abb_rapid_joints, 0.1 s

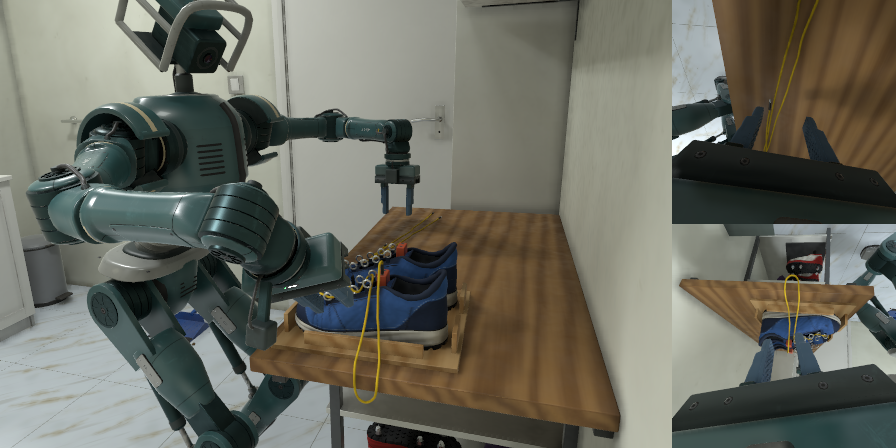R joints 80 58 -72 52 -52 93 69, 543 -388 171, 10 74 -67, -94 -14 -30, 30. L joints 75 77 -75 112 -91 88 120, 399 362 97, 2 -6 -100, 100 -8 2, 56. Torso joints 304. Base. Camera 795 -931 435, -39 88 -27, 92 40 -3
T_ROB_R: MoveAbsJ [79.6,58.1,-71.6,51.5,-51.9,92.7,69.5], vmax, fine, tool0;
T_ROB_R: g_MoveTo 30.1;
T_ROB_L: MoveAbsJ [74.9,77.0,-75.4,111.7,-90.8,88.4,119.5], vmax, fine, tool0;
T_ROB_L: g_MoveTo 55.9;
Set_torso [303.8];
Set_base [0.0,0.0,0.0];

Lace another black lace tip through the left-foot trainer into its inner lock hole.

T_ROB_R: MoveAbsJ [79.6,58.0,-71.7,51.4,-52.0,92.8,69.4], vmax, fine, tool0;
T_ROB_L: MoveAbsJ [72.1,80.1,-76.8,110.5,-94.2,86.2,113.7], vmax, fine, tool0;
Set_base [0.0,0.1,0.0];
